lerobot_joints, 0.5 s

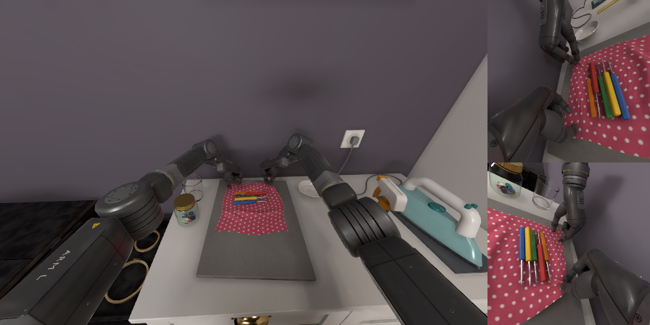R joints 84 2 -32 27 59 -75 -48, 705 -76 265, 0 0 -100, 52 86 0, 0, tips 15 36 125, 17 51 125, 7 45 63, -10 43 56, -22 42 51. L joints 91 7 -81 26 105 -61 -45, 707 73 240, 0 0 -100, -54 84 0, 13, tips 15 -27 125, 15 -68 126, 6 -44 74, -10 -40 66, -21 -39 60. Torso joints 224. Base. Camera 143 3 706, 85 4 -52, 4 -100 0
{"right_j1.pos": 84.1, "right_j2.pos": 2.2, "right_j3.pos": -31.6, "right_j4.pos": 27.3, "right_j5.pos": 58.6, "right_j6.pos": -75.5, "right_j7.pos": -47.6, "right_grip.pos": 0, "right_thumb_x.pos": 15.1, "right_thumb_y.pos": 36.4, "right_thumb_z.pos": 125.4, "right_index_x.pos": 16.7, "right_index_y.pos": 50.7, "right_index_z.pos": 125.4, "right_middle_x.pos": 6.5, "right_middle_y.pos": 44.9, "right_middle_z.pos": 62.9, "right_ring_x.pos": -10.1, "right_ring_y.pos": 42.8, "right_ring_z.pos": 55.8, "right_little_x.pos": -21.8, "right_little_y.pos": 41.6, "right_little_z.pos": 50.8, "left_j1.pos": 91.0, "left_j2.pos": 7.5, "left_j3.pos": -80.9, "left_j4.pos": 26.4, "left_j5.pos": 105.4, "left_j6.pos": -61.2, "left_j7.pos": -45.3, "left_grip.pos": 14, "left_thumb_x.pos": 15.2, "left_thumb_y.pos": -27.2, "left_thumb_z.pos": 124.6, "left_index_x.pos": 14.9, "left_index_y.pos": -67.5, "left_index_z.pos": 126.0, "left_middle_x.pos": 6.5, "left_middle_y.pos": -43.8, "left_middle_z.pos": 74.4, "left_ring_x.pos": -10.1, "left_ring_y.pos": -40.3, "left_ring_z.pos": 65.9, "left_little_x.pos": -21.4, "left_little_y.pos": -39.2, "left_little_z.pos": 59.6, "t1.pos": 224.2, "forward.pos": 0.0, "left.pos": 0.0, "turn_left.pos": 0.0}

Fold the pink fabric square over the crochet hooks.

{"right_j1.pos": 84.2, "right_j2.pos": 2.2, "right_j3.pos": -31.6, "right_j4.pos": 27.3, "right_j5.pos": 58.6, "right_j6.pos": -75.5, "right_j7.pos": -47.6, "right_grip.pos": 0, "right_thumb_x.pos": 16.0, "right_thumb_y.pos": 51.8, "right_thumb_z.pos": 120.6, "right_index_x.pos": 18.6, "right_index_y.pos": 37.9, "right_index_z.pos": 120.6, "right_middle_x.pos": 6.6, "right_middle_y.pos": 45.0, "right_middle_z.pos": 62.9, "right_ring_x.pos": -10.6, "right_ring_y.pos": 42.4, "right_ring_z.pos": 56.1, "right_little_x.pos": -21.1, "right_little_y.pos": 40.7, "right_little_z.pos": 51.6, "left_j1.pos": 91.2, "left_j2.pos": 4.7, "left_j3.pos": -80.5, "left_j4.pos": 21.5, "left_j5.pos": 105.6, "left_j6.pos": -61.9, "left_j7.pos": -47.4, "left_grip.pos": 0, "left_thumb_x.pos": 15.4, "left_thumb_y.pos": -36.6, "left_thumb_z.pos": 124.6, "left_index_x.pos": 16.3, "left_index_y.pos": -55.8, "left_index_z.pos": 125.4, "left_middle_x.pos": 6.4, "left_middle_y.pos": -43.9, "left_middle_z.pos": 74.6, "left_ring_x.pos": -10.1, "left_ring_y.pos": -40.3, "left_ring_z.pos": 66.0, "left_little_x.pos": -20.7, "left_little_y.pos": -39.5, "left_little_z.pos": 58.8, "t1.pos": 224.1, "forward.pos": 0.0, "left.pos": 0.1, "turn_left.pos": 0.0}
